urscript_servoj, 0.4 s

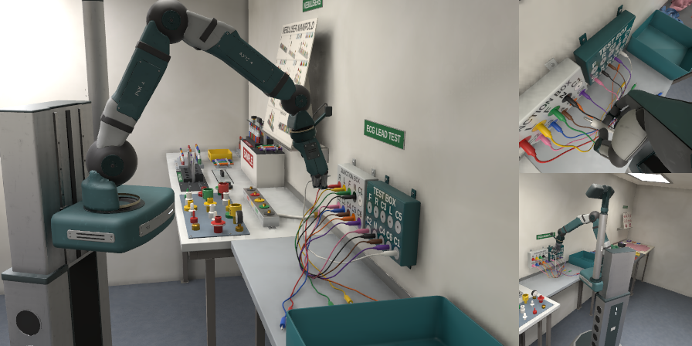R joints -29 18 109 39 97, 500 283 243, -7 65 -76, 44 -66 -61, 1, tips 18 34 106, 19 56 108, 7 45 65. Torso joints 673. Base. Camera 652 -1091 575, -21 95 -22, 98 22 0
servoj([-0.5108, 0.3143, 1.8954, 0.6874, 1.6853])
rq_move(252)
set_thumb([0.018, 0.034, 0.106])
set_index([0.019, 0.056, 0.108])
set_middle([0.007, 0.045, 0.065])
set_torso([0.673])
set_base([0.000, 0.000, 0.0000])

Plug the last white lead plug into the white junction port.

servoj([-0.4568, 0.4793, 1.7958, 0.6563, 1.7961])
rq_move(255)
set_thumb([0.018, 0.040, 0.104])
set_index([0.020, 0.050, 0.105])
set_middle([0.007, 0.045, 0.064])
